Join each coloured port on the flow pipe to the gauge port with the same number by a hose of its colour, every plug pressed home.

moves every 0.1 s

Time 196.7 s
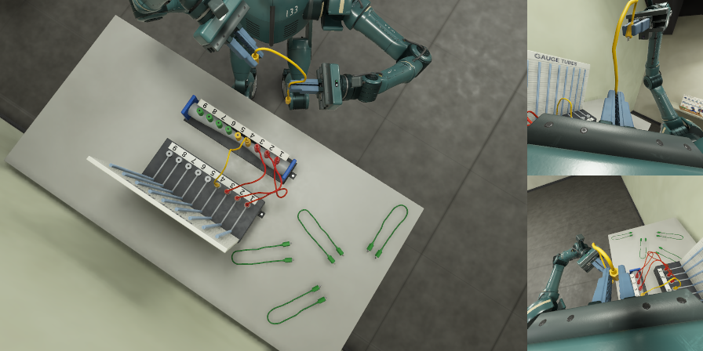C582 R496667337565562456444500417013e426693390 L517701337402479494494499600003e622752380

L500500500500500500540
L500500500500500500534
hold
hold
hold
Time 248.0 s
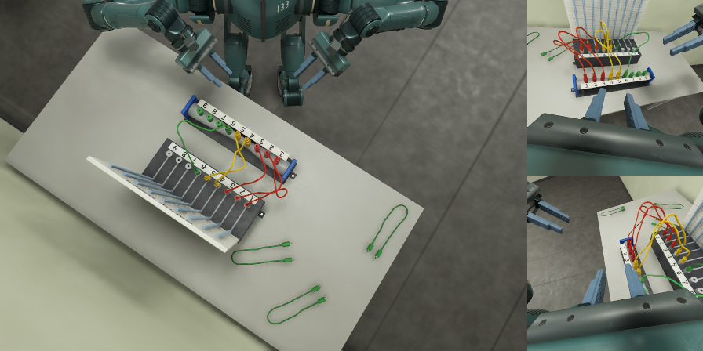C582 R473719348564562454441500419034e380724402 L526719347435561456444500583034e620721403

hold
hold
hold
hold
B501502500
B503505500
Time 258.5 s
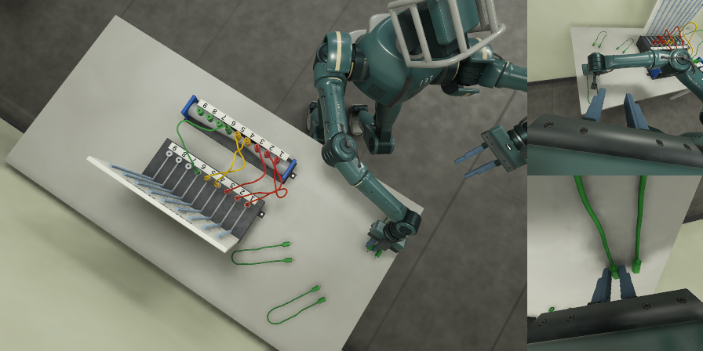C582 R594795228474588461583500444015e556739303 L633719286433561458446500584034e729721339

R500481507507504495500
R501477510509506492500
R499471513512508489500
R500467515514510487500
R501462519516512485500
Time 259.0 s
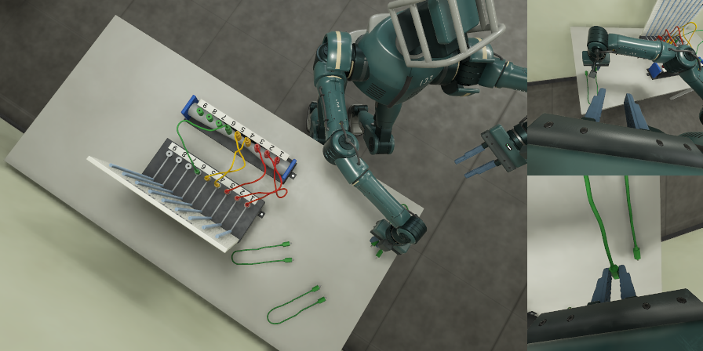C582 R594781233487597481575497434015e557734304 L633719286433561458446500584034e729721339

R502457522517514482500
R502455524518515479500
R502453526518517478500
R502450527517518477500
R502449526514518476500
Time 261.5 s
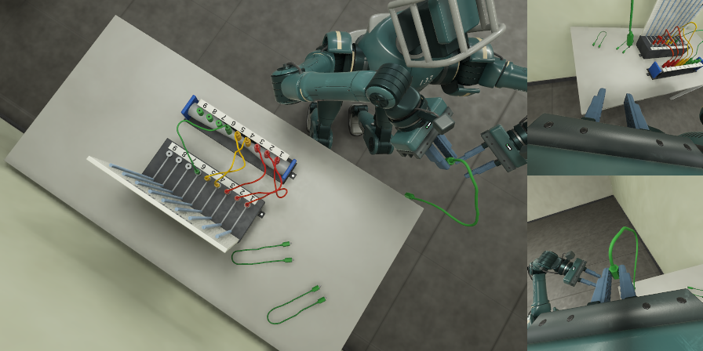C582 R593664281570547446439500421015e517698336 L633719286433561458446500584034e729720339

hold
hold
hold
hold
hold
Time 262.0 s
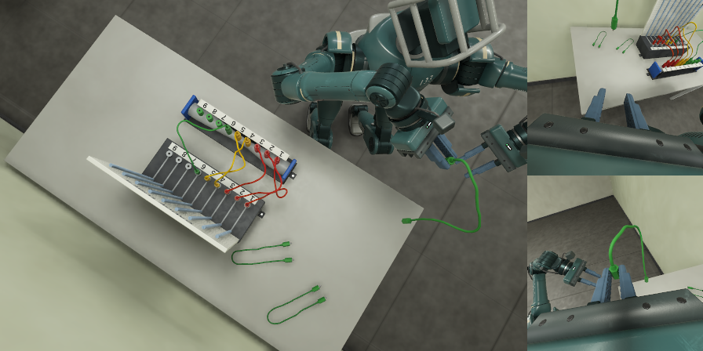C582 R593664281570547446439500421015e517698336 L633719286433561458446500584034e729720339

hold
hold
hold
hold
hold
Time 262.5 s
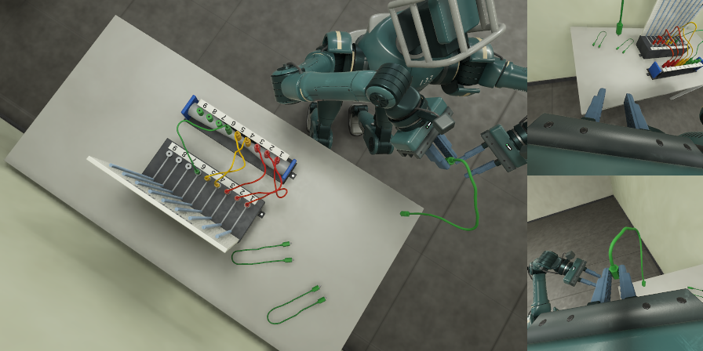C582 R593664281570547446439500421015e517698336 L633719286433561458446500584034e729720339

hold
hold
hold
hold
hold
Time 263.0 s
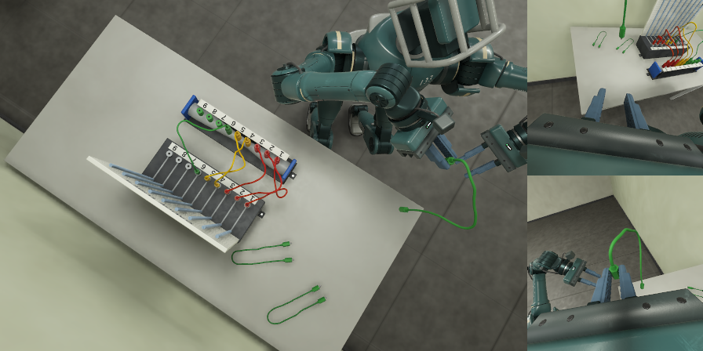C582 R593664281570547446439500421015e517698336 L633719286433561458446500584034e729720339

B499498500
B497495500
B495492500
B493489500
B491487501
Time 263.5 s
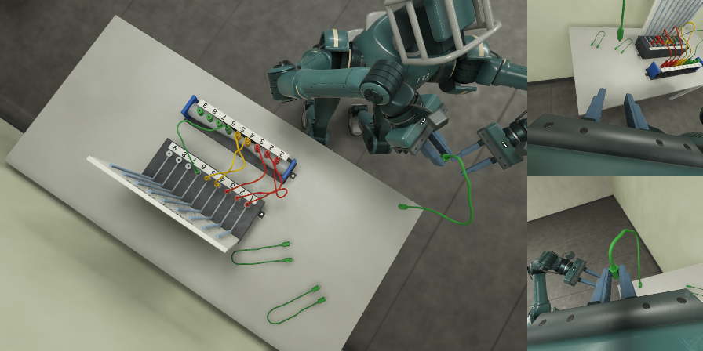C582 R590664283570547446439500421015e514698338 L630719288433561458446500584034e726720341

B489484501
B488481500
B486478500
B485476501
R500500500 B483474501
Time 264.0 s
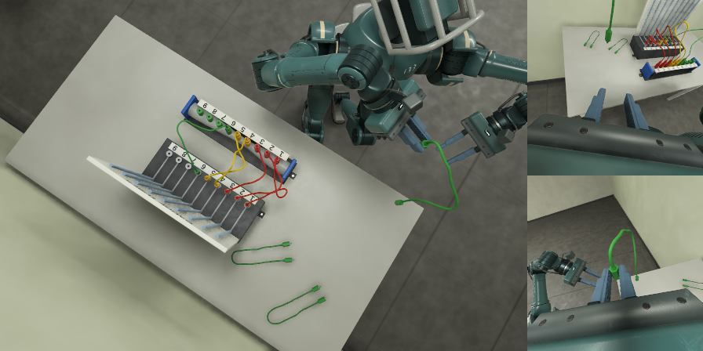C582 R580664291570547446439500420015e503698345 L620719296433561458446500584034e716720349

B482471501
B481470501
B479468501
B478466501
B477465501
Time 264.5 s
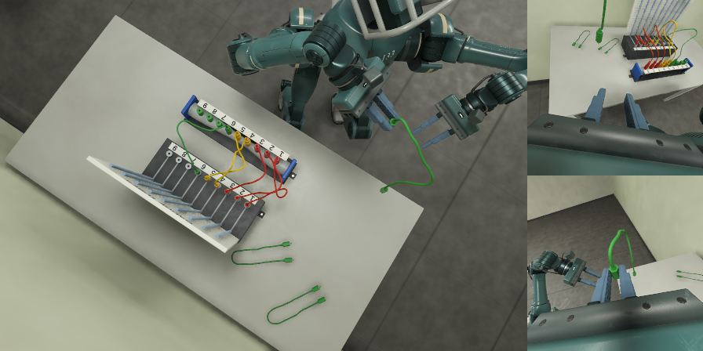C582 R564664302570547447440500420015e487698357 L604719308434561457446500584034e699720361

B477464501
B476463501
B475461501
B475461501
B475460501
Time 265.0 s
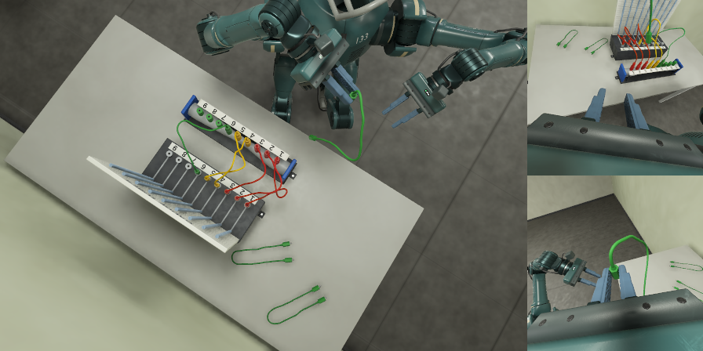C582 R544664316571547447440500420015e467698370 L584719322434561457445500584034e679720375

B475461501
B475461501
B475461501
B476462501
B476463501
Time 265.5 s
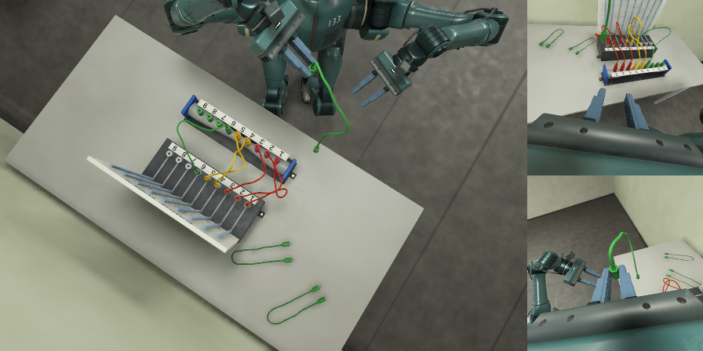C582 R523664331571547447440500420015e446698385 L563719336434561457445500584034e658720390

B477464501
B478465501
B479467501
B479468501
B481471501
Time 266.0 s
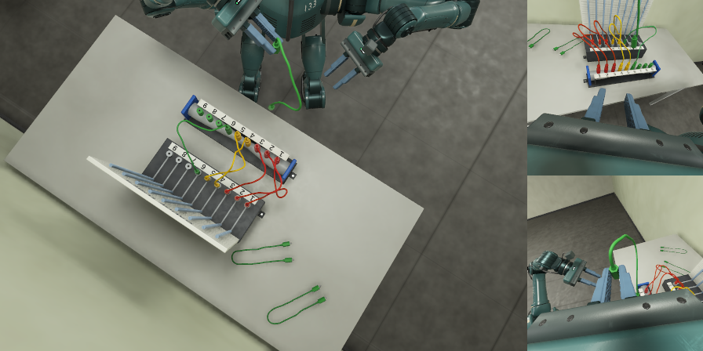C582 R505664343571547447441500420015e428698397 L545719349434561457445500583034e640720403

B482473501
B484475500
B485477500
B487479500
B489482501
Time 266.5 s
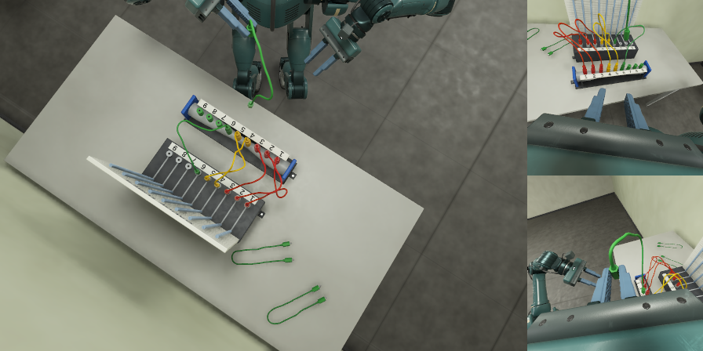C582 R492664352571547447441500419015e415698406 L532719358434561456445500583034e627720413

B490485501
B492488500
B494491500
B496493500
hold
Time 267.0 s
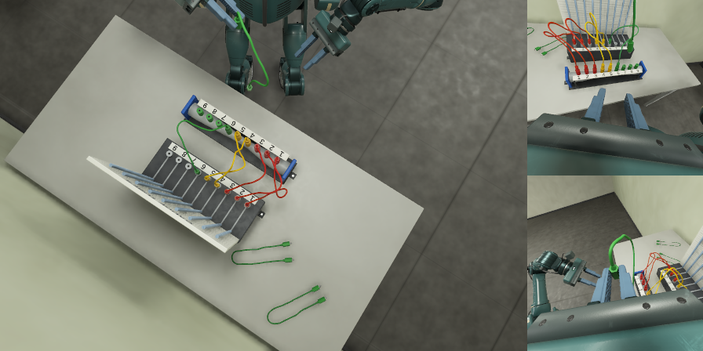C582 R486664356571547448441500419015e409698410 L526719362434561456445500583034e621720417

hold
hold
hold
hold
hold
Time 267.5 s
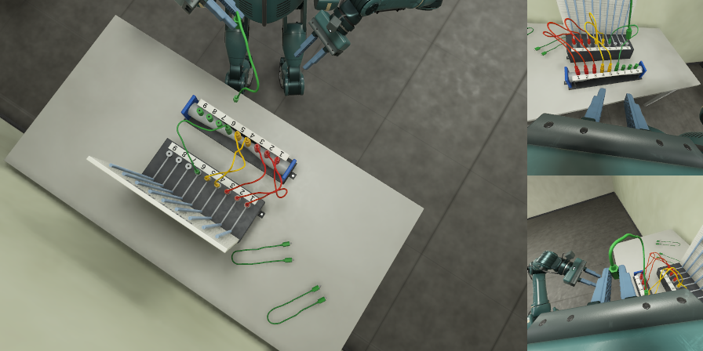C582 R486664356571547448441500419015e409698410 L526719362434561456445500583034e621720417

hold
hold
hold
hold
hold
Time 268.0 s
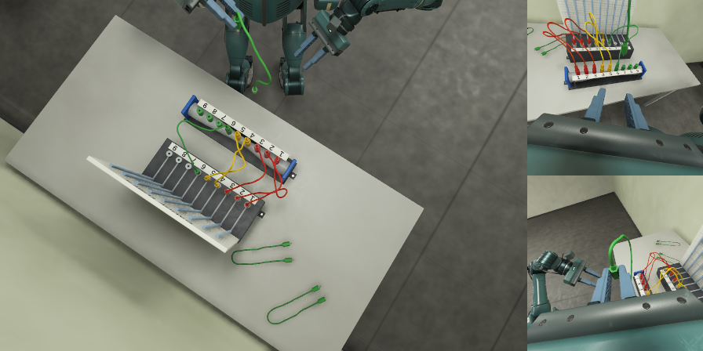C582 R486664356571547448441500419015e409698410 L526719362434561456445500583034e621720417

hold
hold
hold
hold
hold
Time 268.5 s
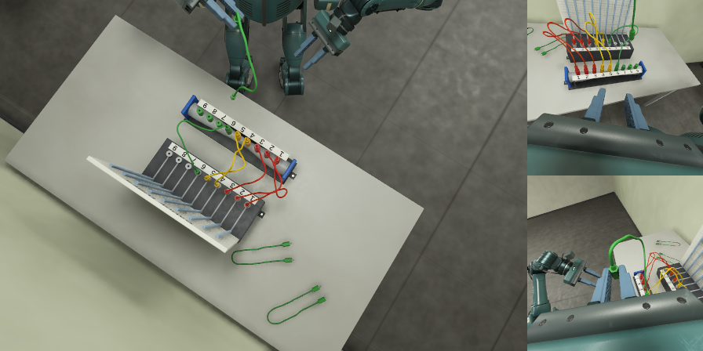C582 R486664356571547448441500419015e409698410 L526719362434561456445500583034e621720417

hold
hold
hold
hold
hold
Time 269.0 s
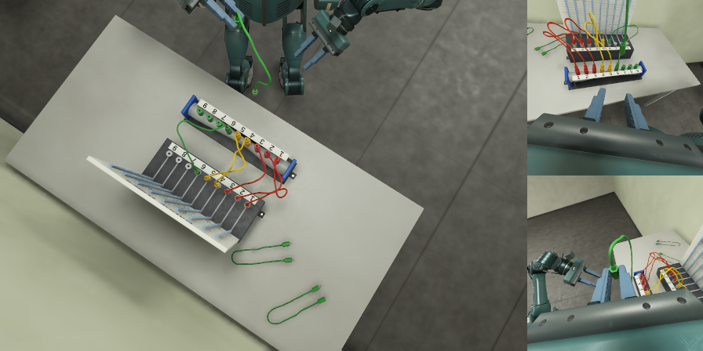C582 R486664356571547448441500419015e409698410 L526719362434561456445500583034e621720417

hold
hold
hold
hold
hold
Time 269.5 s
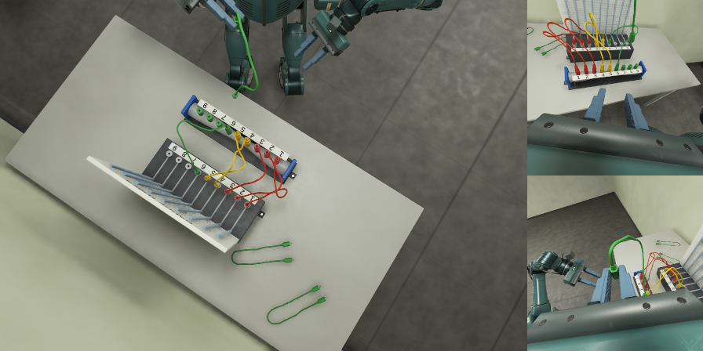C582 R486664356571547448441500419015e409698410 L526719362434561456445500583034e621720417

hold
hold
hold
hold
hold
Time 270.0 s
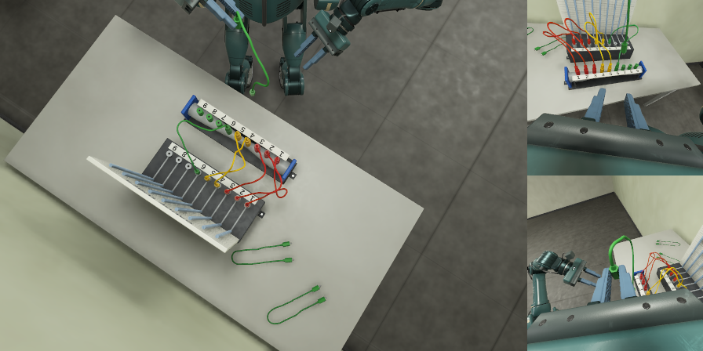C582 R486664356571547448441500419015e409698410 L526719362434561456445500583034e621720417

hold
hold
hold
hold
hold
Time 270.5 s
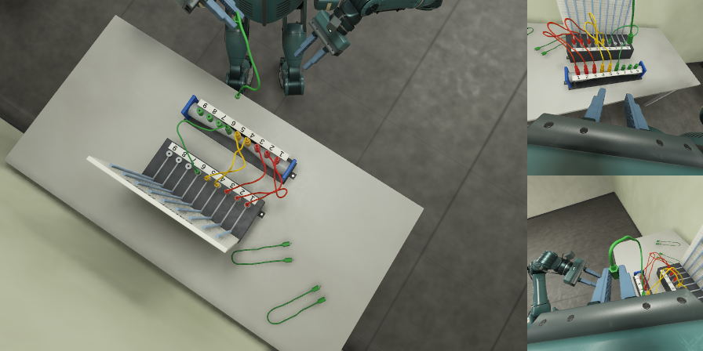C582 R486664356571547448441500419015e409698410 L526719362434561456445500583034e621720417

hold
hold
hold
hold
hold
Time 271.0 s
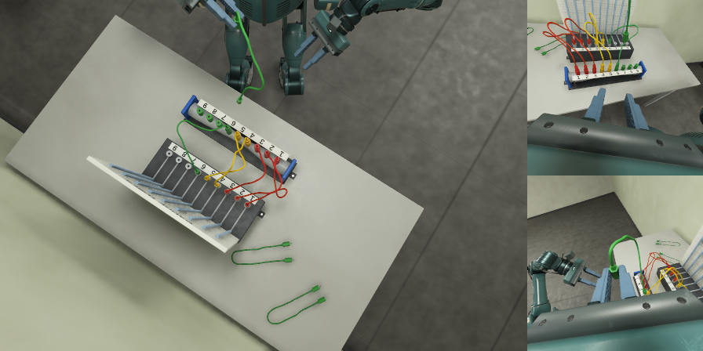C582 R486664356571547448441500419015e409698410 L526719362434561456445500583034e621720417

hold
hold
hold
hold
hold
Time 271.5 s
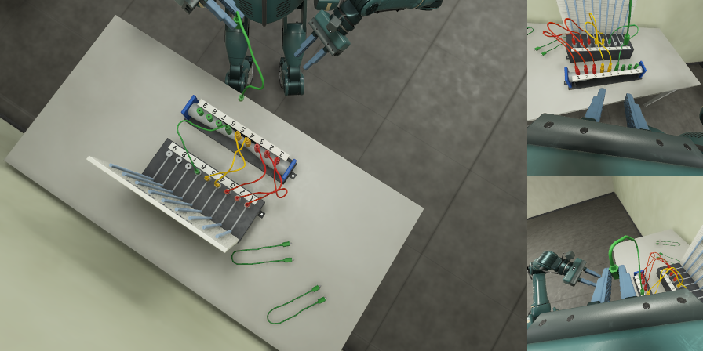C582 R486664356571547448441500419015e409698410 L526719362434561456445500583034e621720417

hold
hold
hold
hold
hold
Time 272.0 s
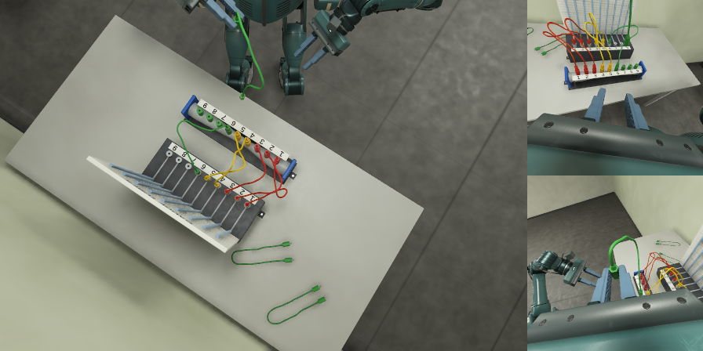C582 R486664356571547448441500419015e409698410 L526719362434561456445500583034e621720417

hold
hold
hold
hold
hold
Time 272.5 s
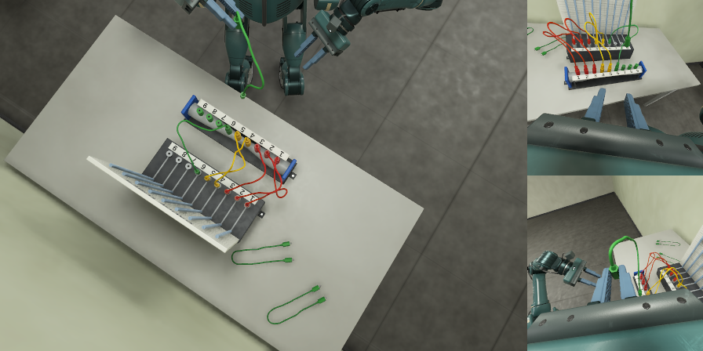C582 R486664356571547448441500419015e409698410 L526719362434561456445500583034e621720417

hold
hold
hold
L495499497
L488499493501500501514
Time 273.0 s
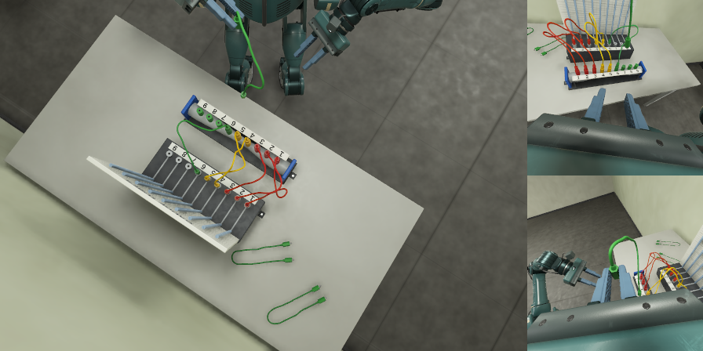C582 R486664357571547448441500419015e409698410 L525719362434561456445500583034e620720417

L478498487503500503500
L469497481504500504500
L462496477505500504500
L459496475505500504500
L458497475505500504500e466487475
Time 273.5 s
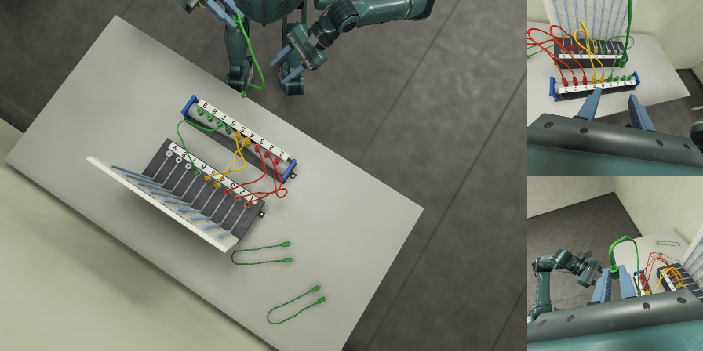C582 R486664356571547448441500419015e409698410 L508717351430560461445490583048e607714404

L460499476504500504500
L465502480503500504500
L472506484
L482507490
L490506495
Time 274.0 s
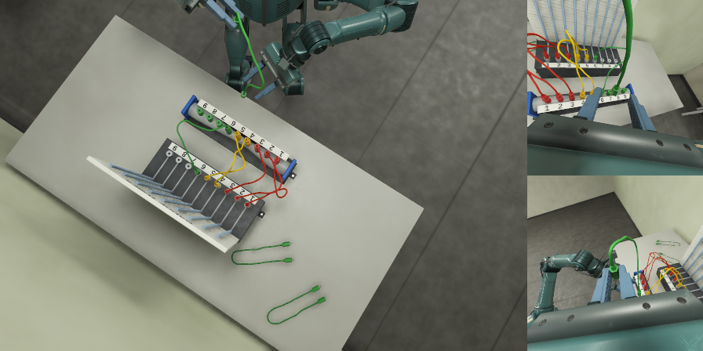C582 R486664356571547448441500419015e409698410 L490719342427559465446483582048e593711394

L496503498
hold
L500500500
L500500500500500500486
hold
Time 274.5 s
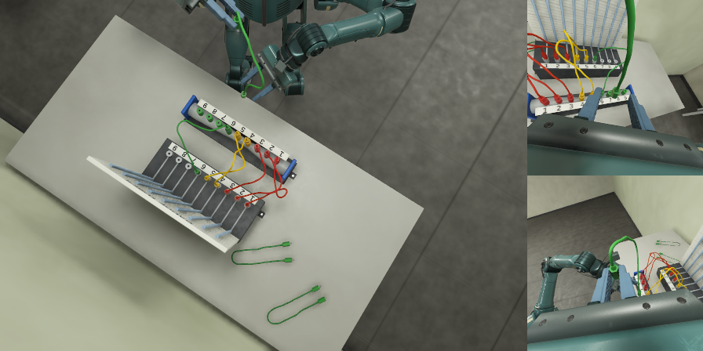C582 R486664356571547448441500419015e409698410 L489719341427559464446483582042e592712394

hold
hold
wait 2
L498503500
L495505499501500500500
L491508498
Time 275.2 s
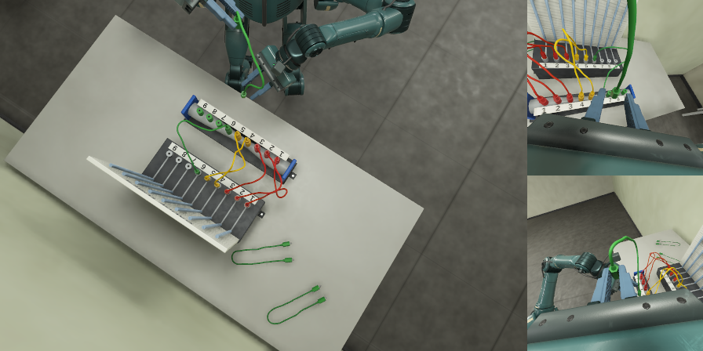C582 R486664356571547448441500419015e409698410 L488720341427559465446482582034e592712393

L489510496
L491509496
L494505497
L497502499
hold
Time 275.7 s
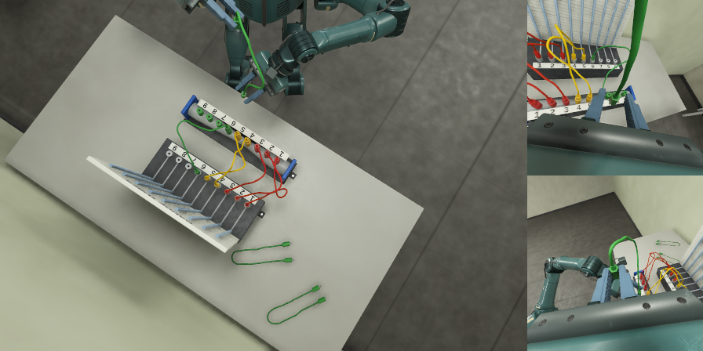C582 R486664356571547448441500419015e409698410 L484724339427559465446482582034e589712391

hold
L501500500500500500466
hold
L500500500
hold
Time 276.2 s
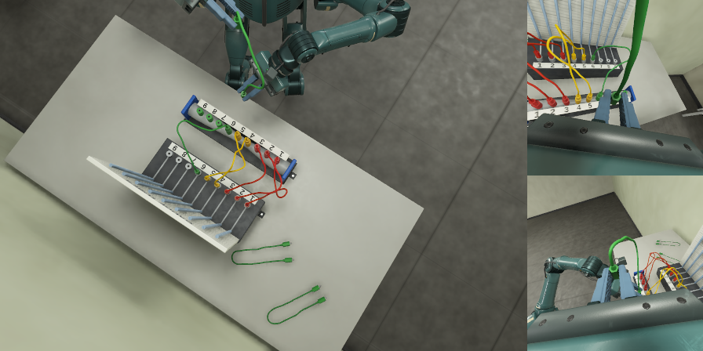C582 R486664356571547448441500419015e409698410 L484724339427559465446482582016e589712391

hold
hold
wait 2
R496504498 L499501500
R491508495 L499503500
R482515490 L497507501499500499500
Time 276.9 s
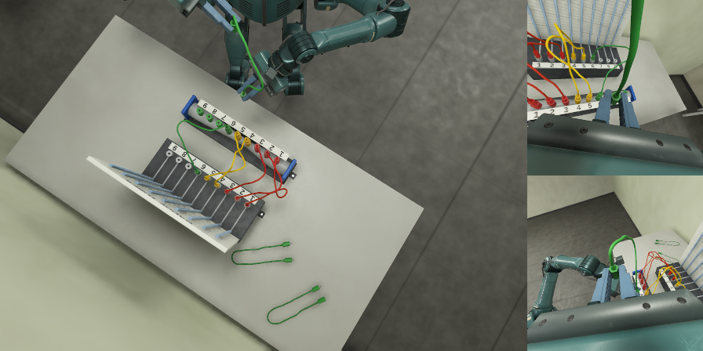C582 R483667355571547448441500419015e407699410 L484725339428559465446482582015e589712391

R476522486 L496510501
R467529481 L494513501498500499500
R461535478500499500500 L494516501498499498500
R457538476 L494518502498499498500
R456539475 L493518502498500498500
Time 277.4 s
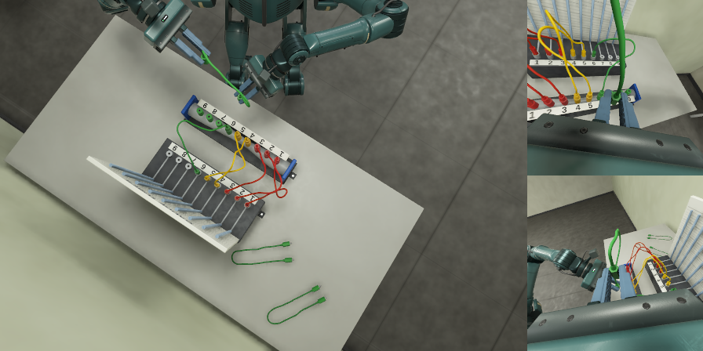C582 R463684344572547448442500419015e393714409 L481733340430560462445487582015e588713391

R457539476 L493517502498500498500e496496500
R458540476 L494517502498499498500
R458541475 L493517502497500498500
R460542474 L493518501497500498500
R466545475 L493519501
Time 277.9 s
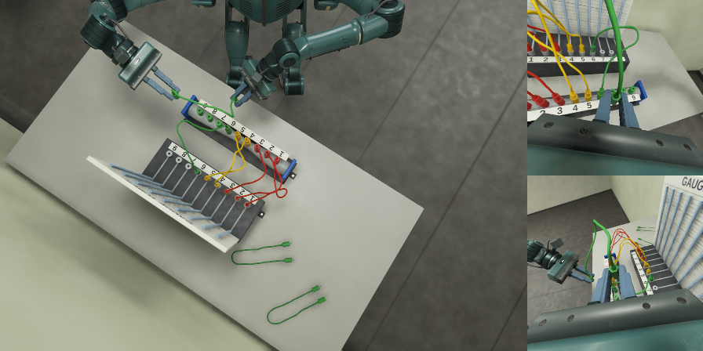C582 R441707330572547449442500419015e382729411 L477743341432561459444493582015e585711390

R472549476e490522505 L494519502498499498500
R479552476e492521504 L494519502
R483556476500500500500e494522502 L493520502498500499500
R488557476 L493522502498500499500
R489558477 L493521502498499499500
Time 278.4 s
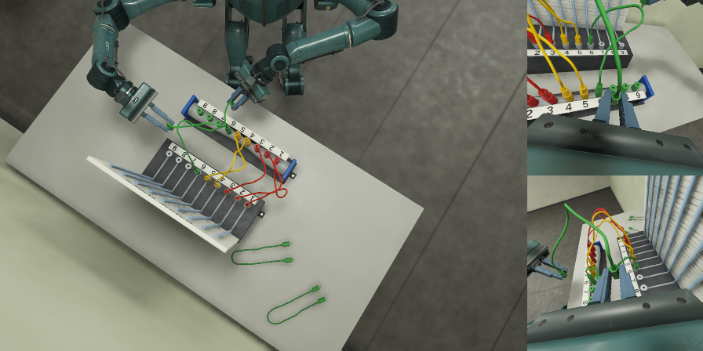C582 R431737317572547449443500418015e379742412 L473754342434561456443497582015e581711389

R490558477 L494521502
R490554478 L494520501499500499500e490499497
R493547481 L495517501499500499500
R494538485 L495514502499500499500
R496524491 L497509501499500499500
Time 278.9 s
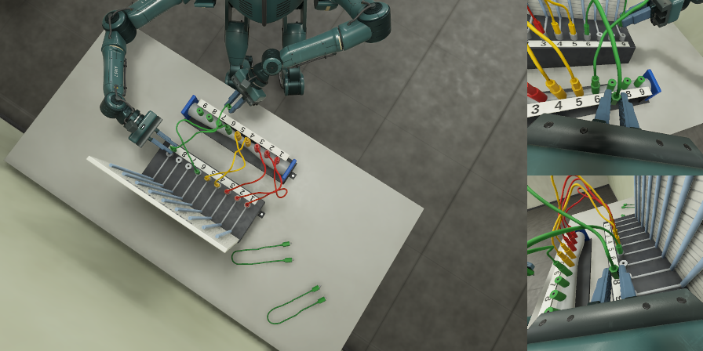C582 R427762307572547449443500418015e381752409 L470764343435561455443499582015e576711387

R497513495 L499505500
R499506498
R500503498 L500501500
R500502499500499500500
hold
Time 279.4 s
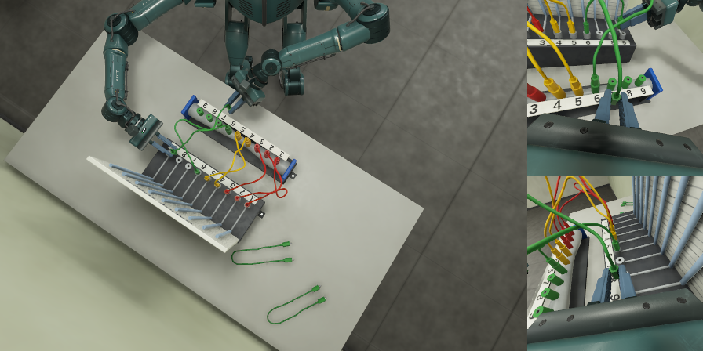C582 R426765306573546450443500418015e381754407 L470764343435561455443500582015e576712387

L500500500
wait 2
R502500498 L497501498
R505501495 L494501495
R509501491 L490501491
R513501487 L487501487
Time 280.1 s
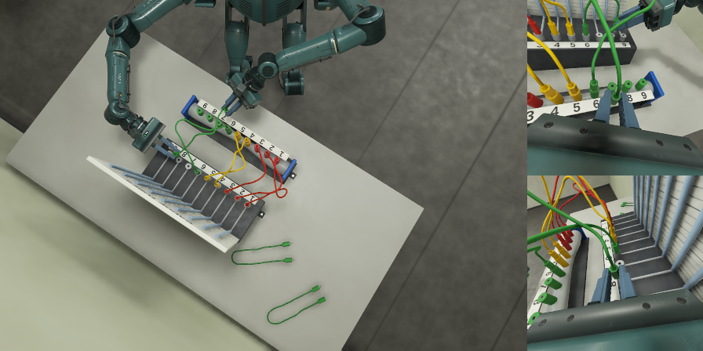C582 R429765303573546450443500418015e383754405 L467765340435562455443500582015e573712385

R516502484 L484502485
R516503484 L484503485
R513503487 L486504487
R509504491500501501500 L491504491499499500500
R505505495 L495505496
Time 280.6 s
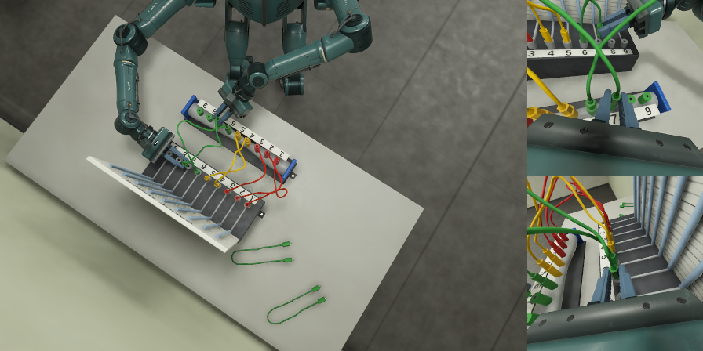C582 R436767296572547449443500418015e389754398 L460767333436561454442500581015e565716382

R502505498 L498506498
R500507500 L500507499
R500509500 L500509500501500500500e497500500
R500512500 L500513501501500499500e496501499
R500516500501499501500 L500518501501500498500
